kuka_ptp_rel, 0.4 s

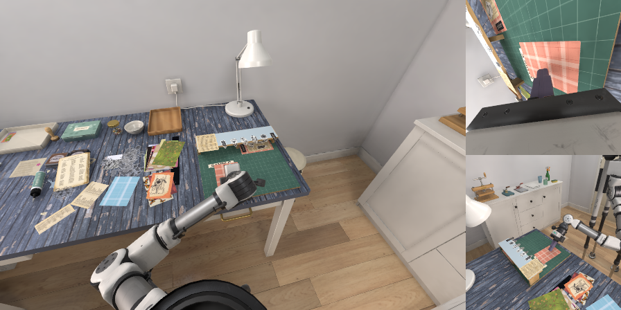R joints -48 54 97 130 -13 -92 23, 718 -153 786, 72 -4 -70, -69 4 -72, 0. Torso joints 585. Camera 249 -24 1380, 69 -21 -70, -29 -96 0

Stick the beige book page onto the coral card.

PTP_REL {A1 -2.01, A2 4.47, A3 -5.67, A4 -5.28, A5 -1.71, A6 9.01, A7 4.28}
GRIP(30.0)
